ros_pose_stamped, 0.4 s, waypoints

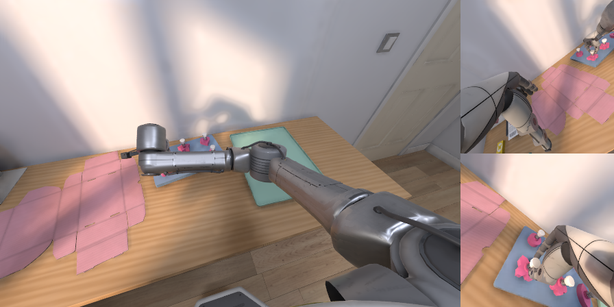R 661 126 79, 0 0 -100, 100 9 0, 12, tips 15 31 134, 16 69 136, 7 49 67, -11 47 60. L 380 500 325, 0 0 -100, -100 0 0, 104, tips 9 10 133, 25 -112 135, 7 -113 135, -11 -113 131. Base. Head -15 44. Camera 133 -18 595, 69 -19 -70, -26 -97 0
right_pose: {position: {x: 0.6612, y: 0.1261, z: 0.0786}, orientation: {x: 0.675, y: 0.738, z: 0.000, w: 0.001}}
right_gripper: {position: 0.0118}
right_thumb: {thumb_x: 0.0153, thumb_y: 0.0306, thumb_z: 0.1340}
right_index: {index_x: 0.0164, index_y: 0.0687, index_z: 0.1355}
right_middle: {middle_x: 0.0075, middle_y: 0.0486, middle_z: 0.0672}
right_ring: {ring_x: -0.0112, ring_y: 0.0466, ring_z: 0.0597}
left_pose: {position: {x: 0.3802, y: 0.5004, z: 0.3249}, orientation: {x: 0.707, y: -0.707, z: 0.000, w: 0.001}}
left_gripper: {position: 0.1037}
left_thumb: {thumb_x: 0.0088, thumb_y: 0.0099, thumb_z: 0.1331}
left_index: {index_x: 0.0249, index_y: -0.1124, index_z: 0.1349}
left_middle: {middle_x: 0.0065, middle_y: -0.1126, middle_z: 0.1353}
left_ring: {ring_x: -0.0114, ring_y: -0.1133, ring_z: 0.1313}
base: {forward: 0.0000, left: 0.0000, turn_left: 0.000}
head: {pan: -0.259, tilt: 0.774}

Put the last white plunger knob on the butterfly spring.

right_pose: {position: {x: 0.6612, y: 0.1263, z: 0.0829}, orientation: {x: 0.675, y: 0.738, z: 0.000, w: 0.001}}
right_gripper: {position: 0.0167}
right_thumb: {thumb_x: 0.0152, thumb_y: 0.0273, thumb_z: 0.1342}
right_index: {index_x: 0.0164, index_y: 0.0721, index_z: 0.1355}
right_middle: {middle_x: 0.0074, middle_y: 0.0481, middle_z: 0.0676}
right_ring: {ring_x: -0.0112, ring_y: 0.0462, ring_z: 0.0601}
left_pose: {position: {x: 0.3803, y: 0.5004, z: 0.3249}, orientation: {x: 0.707, y: -0.707, z: 0.000, w: 0.002}}
base: {forward: -0.0001, left: 0.0001, turn_left: 0.000}
